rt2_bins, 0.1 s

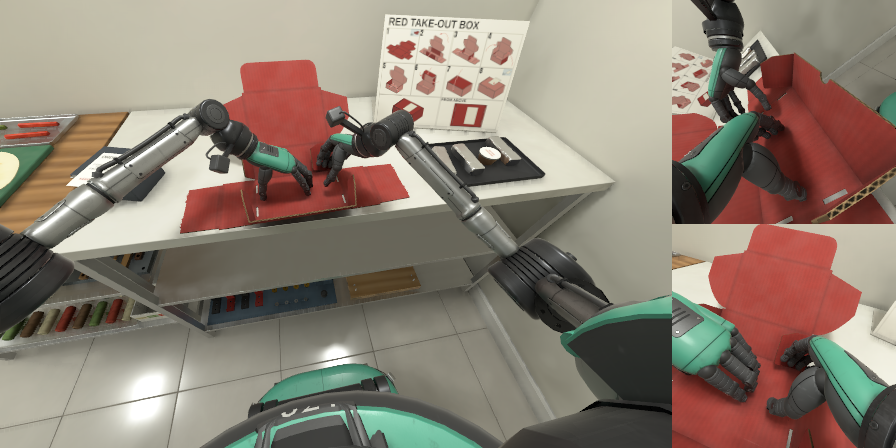R 592 -80 40, -1 47 -88, 100 4 1, 60, tips 15 9 124, 21 84 126, 4 84 125, -12 85 122, -27 85 110. L 555 24 16, 1 -2 -100, -2 100 -2, 94, tips 15 8 124, 21 -101 125, 4 -102 125, -12 -102 122, -28 -101 104. Base. Head -11 46. Camera 131 -15 428, 59 -13 -79, -18 -98 2

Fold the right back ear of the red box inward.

0 126 127 131 128 128 128 94 128 128 128 128 128 128 128 128 128 128 128 128 128 128 128 128 128 128 128 128 128 6 128 128 128 128 128 128 128 128 128 128 128 128 128 128 128 128 128 128 128 128
